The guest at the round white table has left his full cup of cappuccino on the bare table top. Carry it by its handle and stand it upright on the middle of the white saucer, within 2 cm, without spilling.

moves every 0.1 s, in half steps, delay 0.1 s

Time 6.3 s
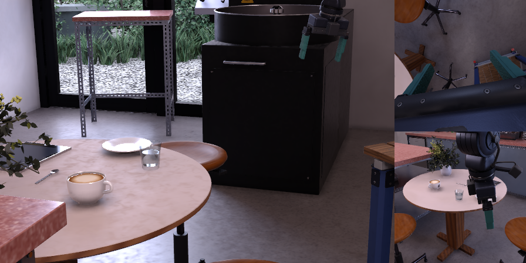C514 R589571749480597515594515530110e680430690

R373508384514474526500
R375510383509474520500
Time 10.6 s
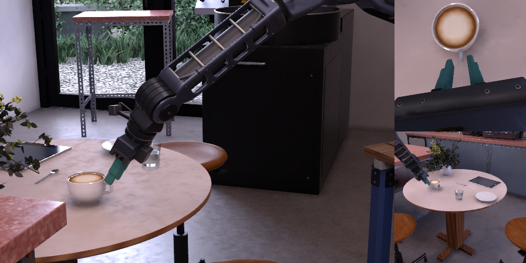C514 R448621619450584519535500594027e582507638

R475550513
R481536511
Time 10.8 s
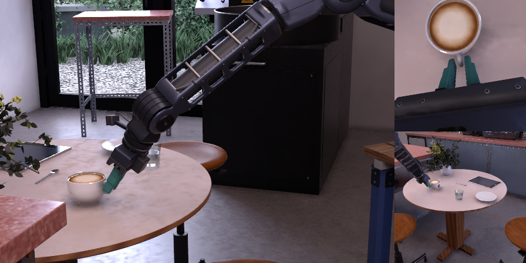C514 R445627620450585519535500594018e578514638

R485520507
R493510503
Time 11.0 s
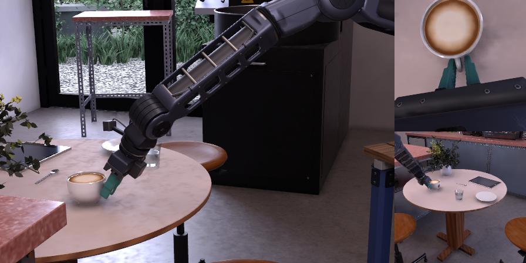C514 R444629621450585519535500594018e578516639

hold
R498502501
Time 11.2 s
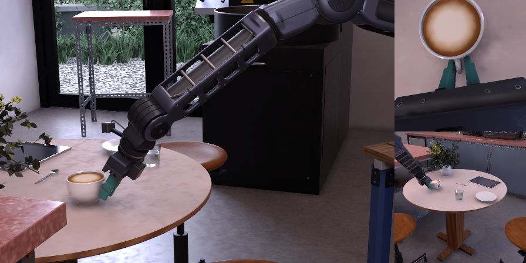C514 R443630621450585519535500594018e577518639

R500502500500500500482
hold
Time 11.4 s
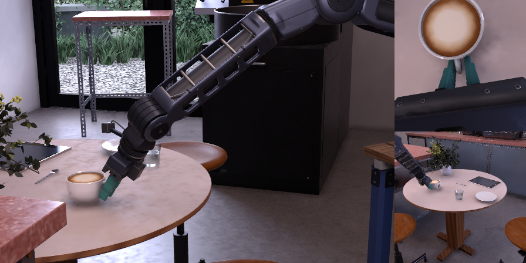C514 R443630621450585519535500594018e577518639

R500500500
hold
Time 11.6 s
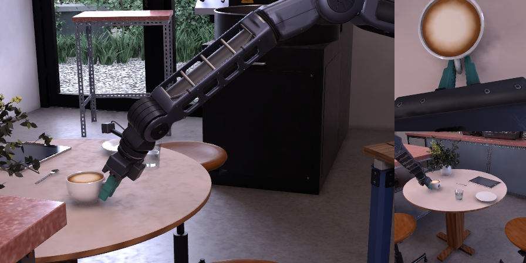C514 R443630621450585519535500594015e577518639

hold
hold
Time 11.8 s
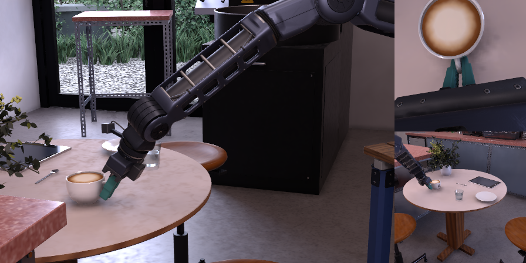C514 R443630621450585519535500594008e577518639

hold
hold
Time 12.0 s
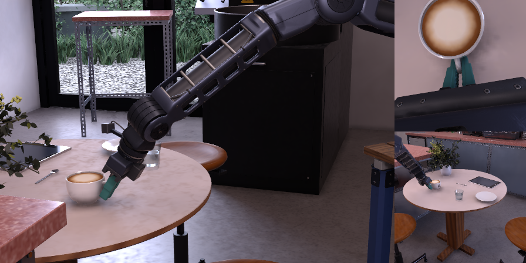C514 R443630621450585519535500594008e577518639

hold
hold
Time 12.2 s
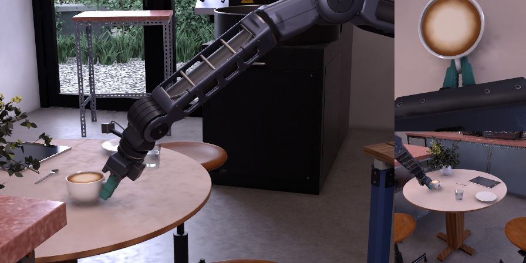C514 R443630621450585519535500594008e577518639

hold
hold
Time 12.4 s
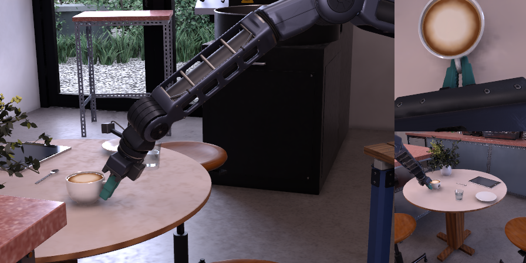C514 R443630621450585519535500594008e577518639

hold
hold
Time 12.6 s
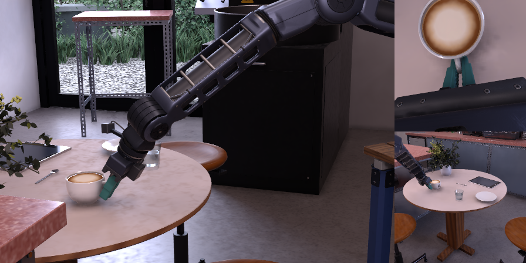C514 R443630621450585519535500594008e577518639

R500498500
R501494502
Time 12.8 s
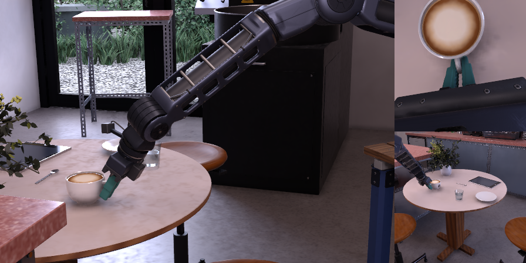C514 R443630621450585519535500594008e577518639

R502488505
R506480513
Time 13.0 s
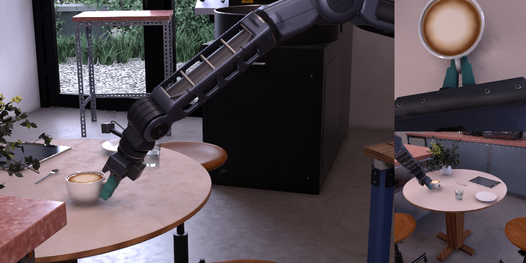C514 R443630621450585519535500594008e577518639

R509470520
R512462527
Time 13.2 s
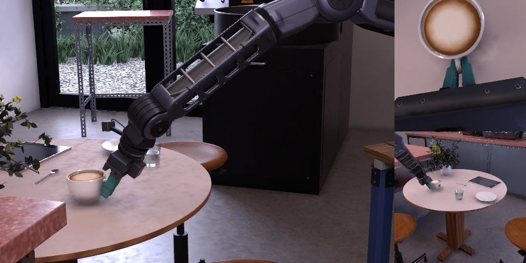C514 R444628623451585518535500594008e578516641

R516450535502500504500e520446511
R520446544e523438516
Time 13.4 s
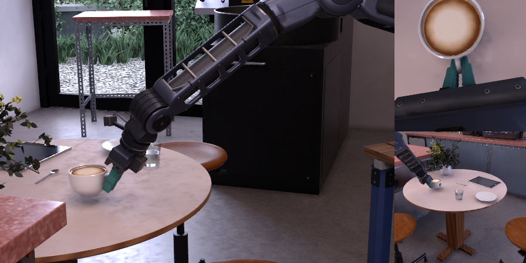C514 R445625625451585519535500594008e579512642

R521440552e526434523
R524440564e526432534
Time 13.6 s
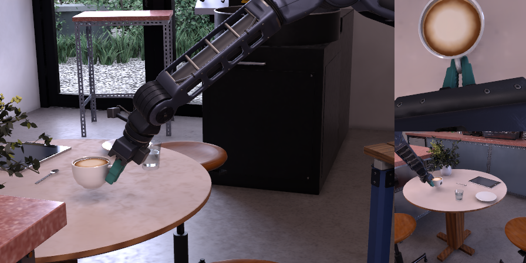C514 R446621628450585519535500594008e580509643

R527440569e529432540
R528442577e529432544
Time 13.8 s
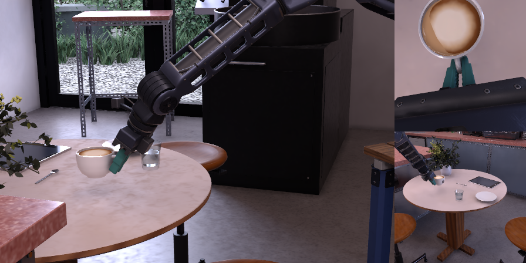C514 R448617634450585519535500594008e582504646

R530446585e530436548
R530454594e528442553
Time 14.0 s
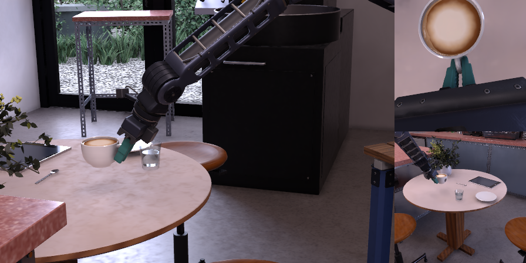C514 R451612640450584519535500594008e584498650

R529460599e527450556
R527470602e524458557
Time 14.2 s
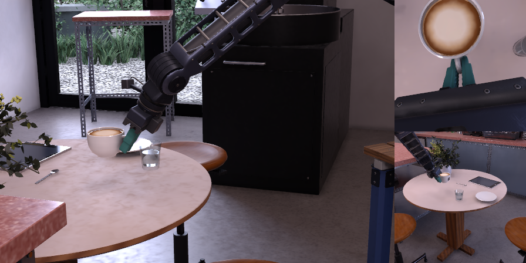C514 R453608648450585519535500594008e587493654

R525478603e521466556
R521486605e517474556
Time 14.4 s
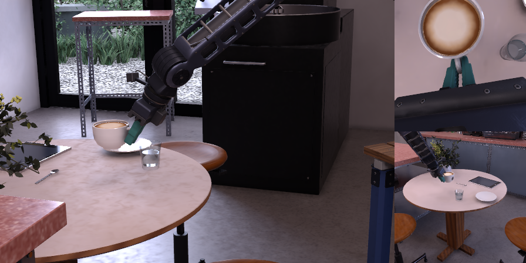C514 R456606657450585519535500594008e589489660

R517490604e515482557
R515496605e514488560
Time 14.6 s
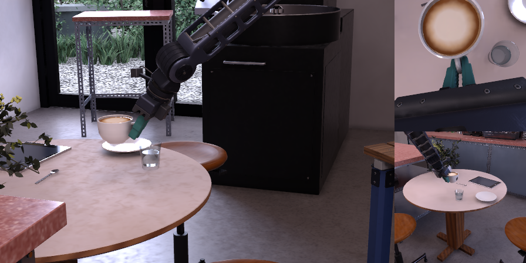C514 R458605668450585519535500594008e591486667

R513496606e512492560
R510496605e511496563
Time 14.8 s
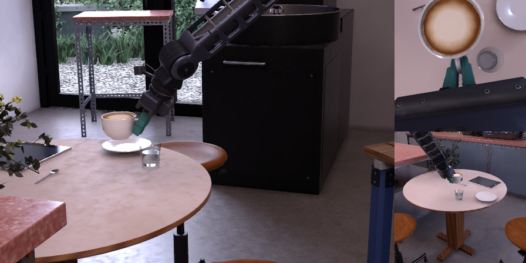C514 R459605675450585519535500594008e591486670

R507498607e509500564
R502502607e507508565
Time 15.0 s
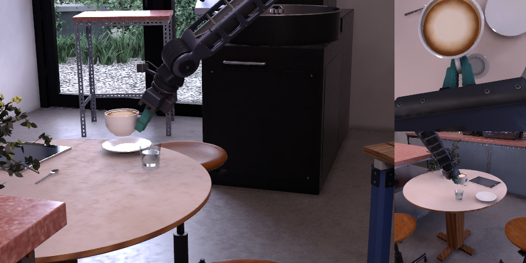C514 R459605683450585519535500594008e592485676

R500506606e505514564
R499514604e502522563
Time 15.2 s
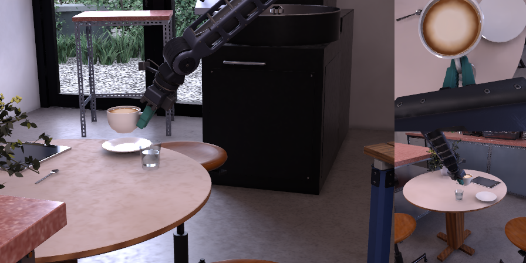C514 R460606692450585519535500594008e593486682

R496522598e499528562
R493532591502500504500e495534557
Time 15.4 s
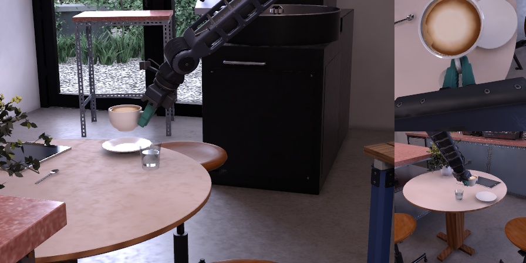C514 R459607701450585519535500594008e593488688

R492536585e493538552
R493540576e489540544
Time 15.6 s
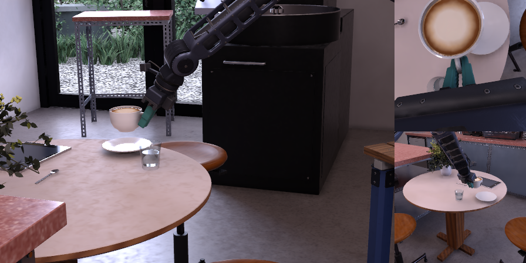C514 R459611711450584519535500594008e593492696

R491538568e489542538
R491536559e491538533
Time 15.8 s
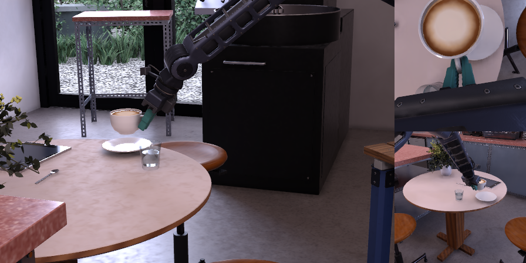C514 R458614715450584519535500594008e592494698

R492532550e491536528
R494522540e494528520
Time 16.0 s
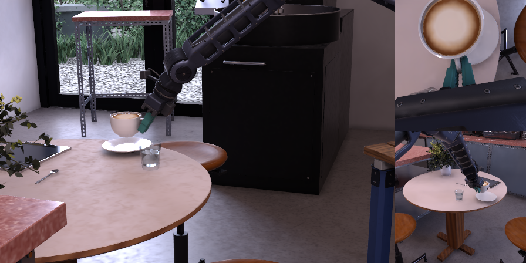C514 R457617720450584519535500594008e591498701

R494516531e494522516
R496506520e498514510
